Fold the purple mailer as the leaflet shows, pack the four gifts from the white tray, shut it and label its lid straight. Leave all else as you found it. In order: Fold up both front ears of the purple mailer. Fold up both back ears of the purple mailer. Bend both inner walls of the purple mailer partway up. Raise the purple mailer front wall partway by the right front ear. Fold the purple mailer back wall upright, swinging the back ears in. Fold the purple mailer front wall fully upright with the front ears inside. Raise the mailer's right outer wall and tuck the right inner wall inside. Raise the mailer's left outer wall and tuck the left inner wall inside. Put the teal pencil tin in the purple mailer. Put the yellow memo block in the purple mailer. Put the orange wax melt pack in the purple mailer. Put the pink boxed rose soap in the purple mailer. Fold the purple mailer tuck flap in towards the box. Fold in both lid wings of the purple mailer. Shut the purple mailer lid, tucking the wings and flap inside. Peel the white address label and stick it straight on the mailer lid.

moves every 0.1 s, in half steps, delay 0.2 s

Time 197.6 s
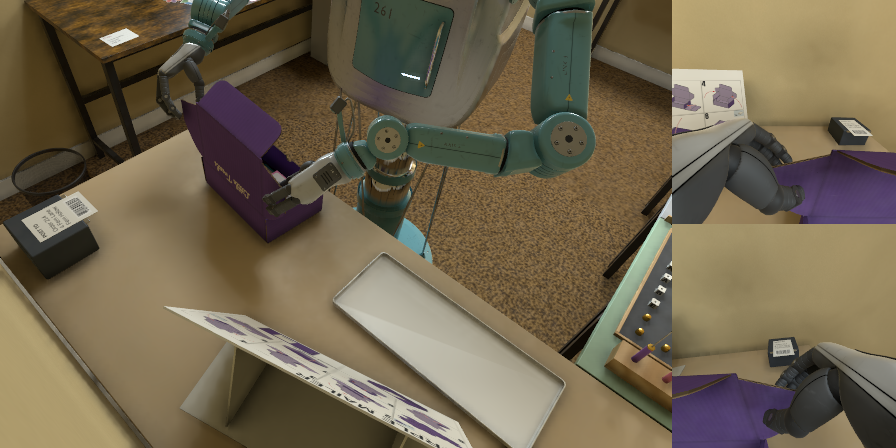C550 R432653452529571436409500459026t515526625i521567626m504568625e459625564 L484652395438571535549500587028t515475624i521431625m504432625e599618397

Rt500504500i500493500m500495500 Lt500497500i500503500m500505500
Rt500504500i500493500m500495500 Lt500497500i500503500m500505500
Rt500505500i500493499m500495500 Lt500497500i500503500m500505500
Rt500505500i500493499m500495500 Lt500497500i500504500m500505500
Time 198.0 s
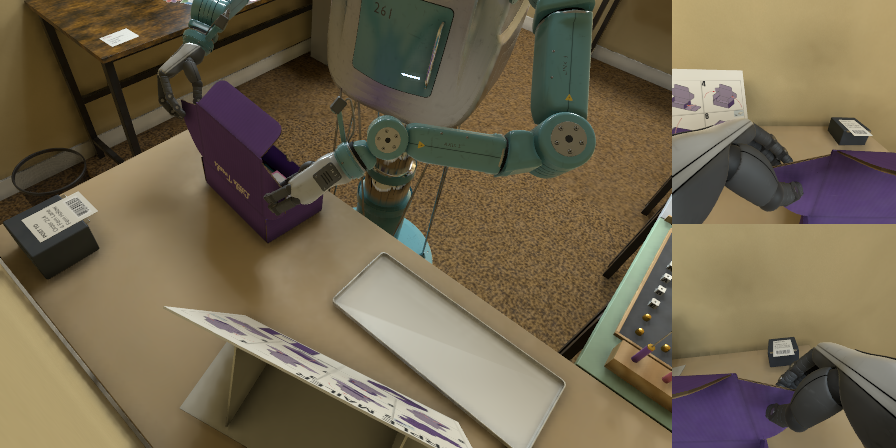C550 R432653452529571436409500459013t515532625i521559626m504562625e459625564 L484652395438571535549500587019t516470624i521435625m504438625e599618397

Rt500505500m500495500 Lt500497500m500505500
Rt500505500m500495500 Lt499497500i500504500m500505500
Rt499500500i501500500m500497500 Lt499496500i500504500m500505500
Rt500507497i500496498m500498498 Li500504500m500503500
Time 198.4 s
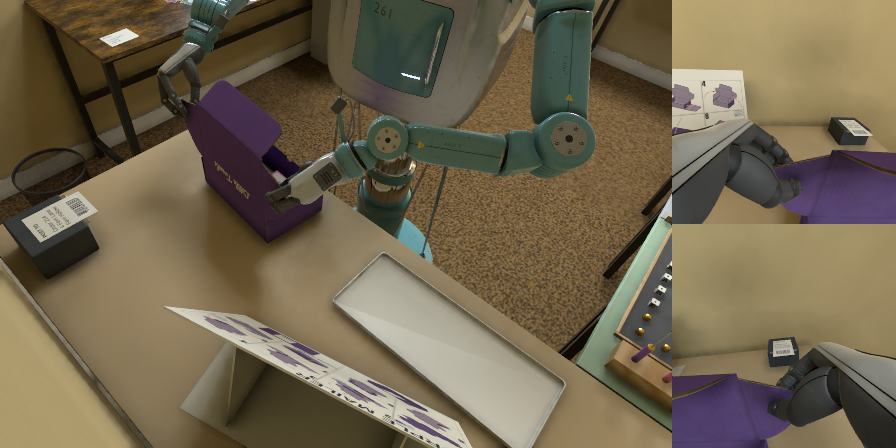C550 R432653452529571436409500459002t515537625i521552625m504556626e459625564 L484652395438571535549500587010t516467624i521439625m504444625e599618397

Rt501514494i499491496m500496497 Lt500496500i500504500m500500499
Rt502520492i499489495m500495496 Lt500501500i500504500m500499499
Rt502518493m500494497 Li500504500
Li500504500
